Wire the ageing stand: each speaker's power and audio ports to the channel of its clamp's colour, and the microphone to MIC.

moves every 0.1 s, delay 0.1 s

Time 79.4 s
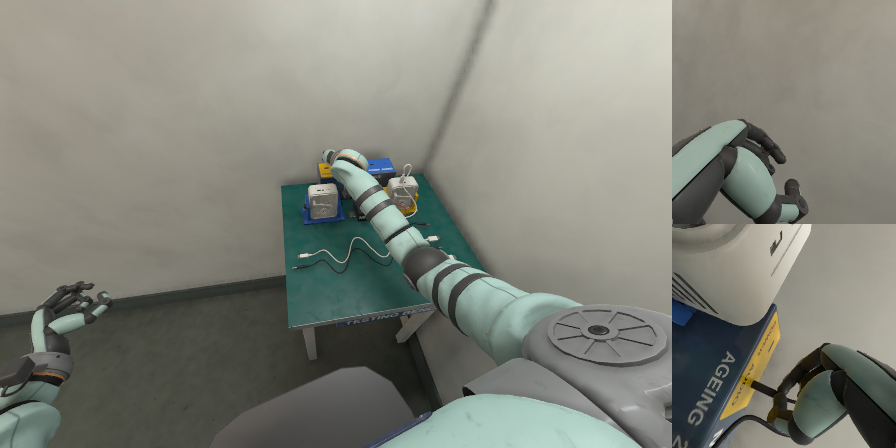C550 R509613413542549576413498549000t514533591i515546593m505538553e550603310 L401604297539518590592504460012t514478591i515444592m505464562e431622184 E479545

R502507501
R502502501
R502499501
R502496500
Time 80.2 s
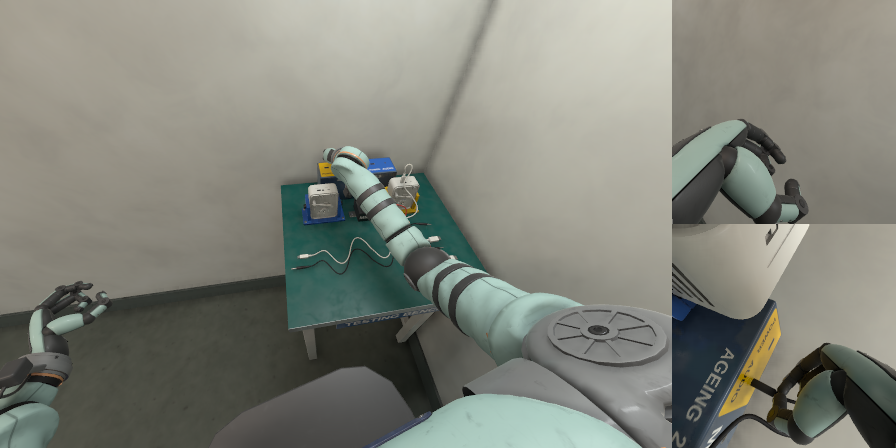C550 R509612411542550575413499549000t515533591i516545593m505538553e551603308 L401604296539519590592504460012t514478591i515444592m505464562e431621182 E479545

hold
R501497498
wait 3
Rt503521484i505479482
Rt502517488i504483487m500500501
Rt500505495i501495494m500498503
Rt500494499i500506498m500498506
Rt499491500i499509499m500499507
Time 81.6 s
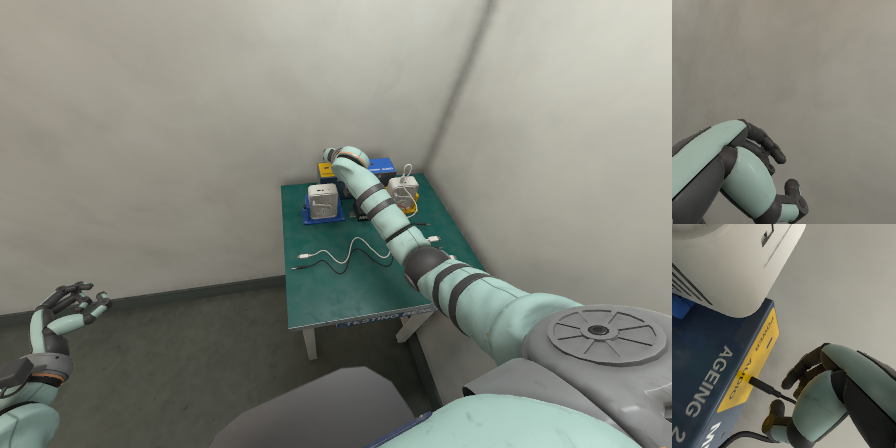C550 R509612412542550576413499549008t514525590i515555591m505536561e551603308 L401604296539519590592504460012t514478591i515444592m505464562e431621183 E479545

R498495495m500500501
R495489488t500501500i500499500
R491483482t500503499i500497499
R489479479t500501500i500499500
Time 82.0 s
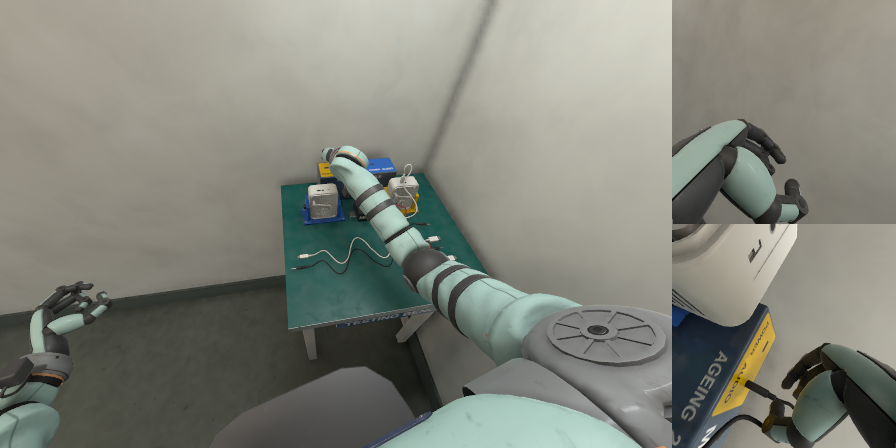C550 R508610409542550576413499549007t514525590i515554591m505536562e550604307 L401604296539519590592504460012t514478591i515444592m505464562e431621182 E479545

R489479479t501503499i501496499m500500499
R491480481t501509496i502491496m500500498
R494486488t500499500i500499500m500501500
Ri499503502m500500501
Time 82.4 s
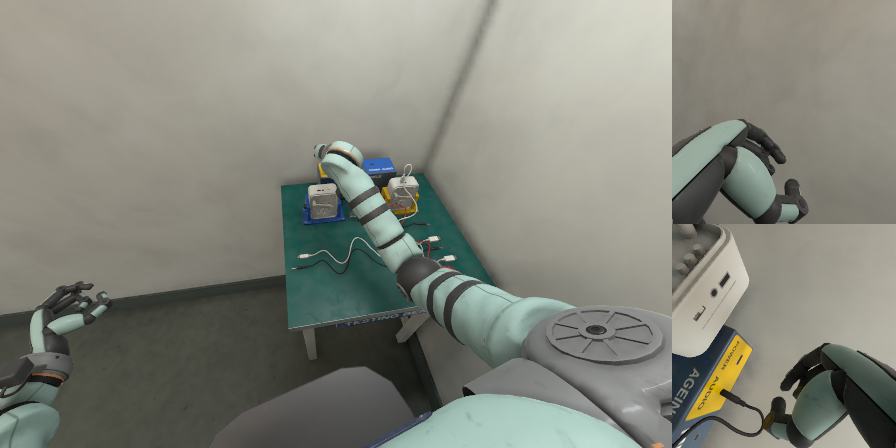C550 R503602400542550576413499549001t515530589i516549590m505536562e547606304 L401604296539519590592504460012t514478591i515444592m505464562e431621183 E479545

hold
Rt500498501
hold
R500498498500501502500
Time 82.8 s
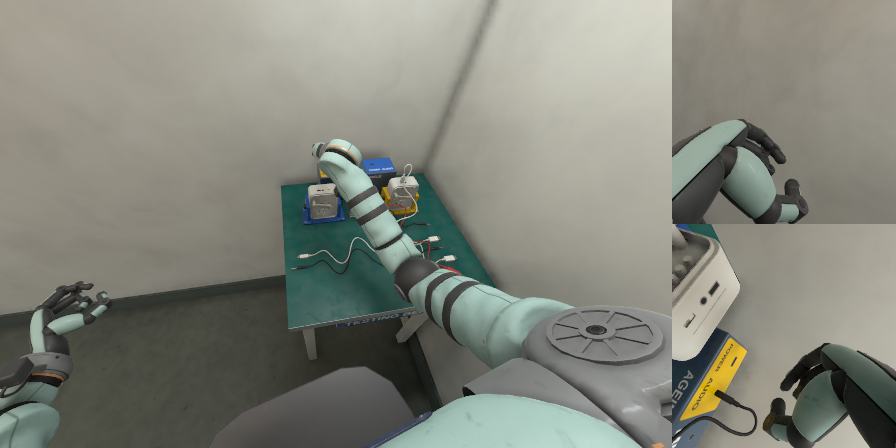C550 R503600400542550576413499549005t515527590i515552592m505536563e546606304 L401604296539519590592504460012t514478591i515444592m505464562e431621182 E479545

R499497497501501505500e504501500
R497497495501501510500e511500502
R495498493501502516500e516500502
R492500489500502521500e521500502
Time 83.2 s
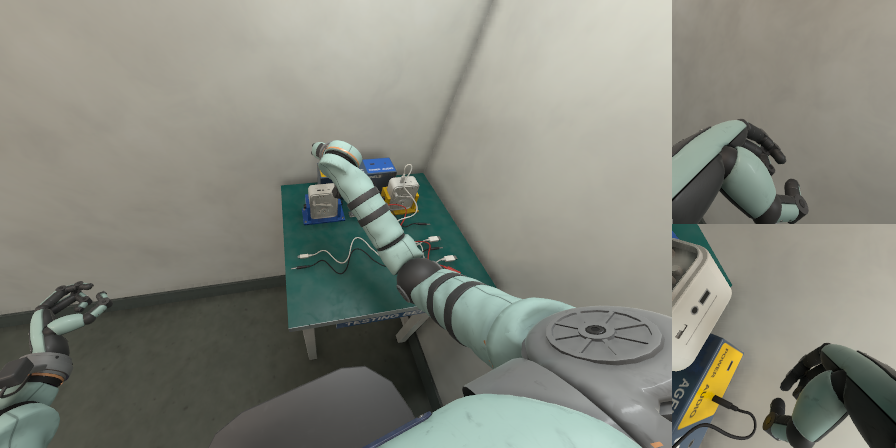C550 R502600398539553575414492550005t515527590i515552592m505536563e548607304 L401604296539519590592504460012t514478591i515444592m505464562e431621183 E479545

R488502484498501525500e525500502
R485506478495500529500e529499502
R483513472491498532500e534498501
R483520465486497534500e536496499
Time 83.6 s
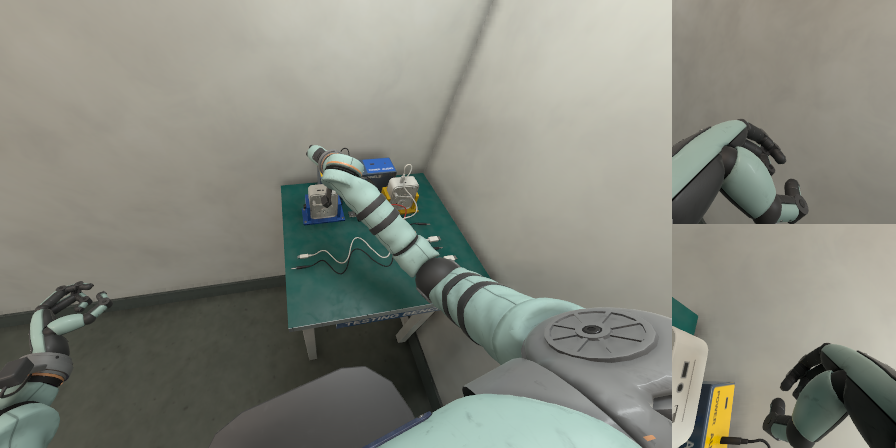C550 R495602392518566573424463553005t515527590i515552592m505536563e559607305 L401604296539519590591504460012t514478591i515444592m505464562e431621182 E479545

R485526458480498535500e538494498
R488531452475498534500e538492498
R492535448471499531500e537490497
R498537446467501528500e536488496
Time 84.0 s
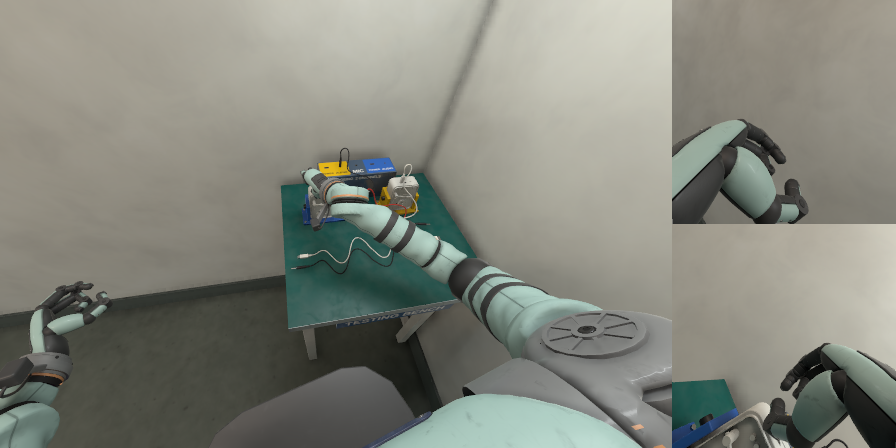C550 R487614373477583551448446566005t515527590i515552592m505536563e575605303 L401604296539519590591504460012t514478591i515444592m505464562e431621183 E479545

R504536446465503525500e533487495
R508533448466504520500e530487495
R511528453469505516500e525487496
R512523460472506512500e521488496
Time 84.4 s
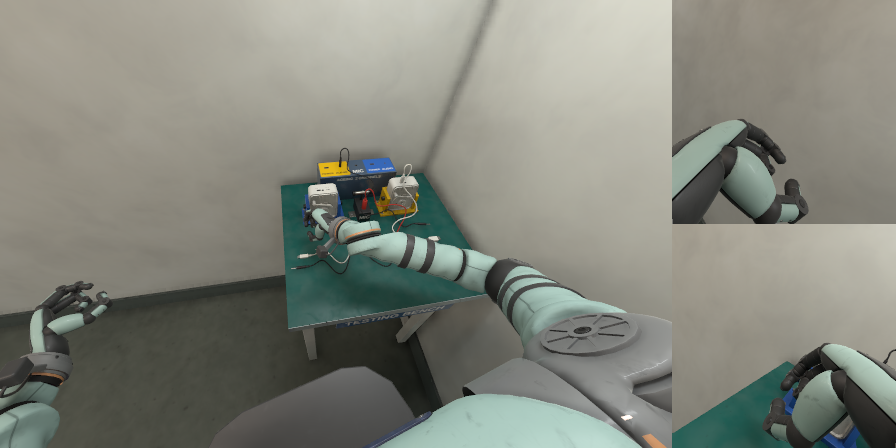C550 R487630348446584510469469590005t515527590i515552592m505536563e589600301 L401604296539519590591504460012t514478591i515444592m505464562e431621183 E479545

R511516469478506509500e515490498
R508511479485504505500e510493499
R504505489492502502500e505496500
Re501498501
